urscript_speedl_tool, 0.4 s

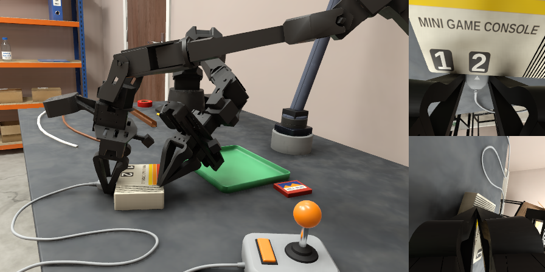R -58 221 485, -56 64 -52, -48 -77 -42, 0. L -153 244 512, -20 98 -3, 15 0 -99, 29. Camera 259, 1 28 96, 100 -5 0

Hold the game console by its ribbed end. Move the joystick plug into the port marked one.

speedl(in_tool([0.000, 0.000, 0.000, 0.00, 0.00, 0.00]), a=5) # right
rq_move(255) # right
speedl(in_tool([-0.002, -0.002, 0.000, -0.01, -0.02, 0.00]), a=5) # left
rq_move(101) # left
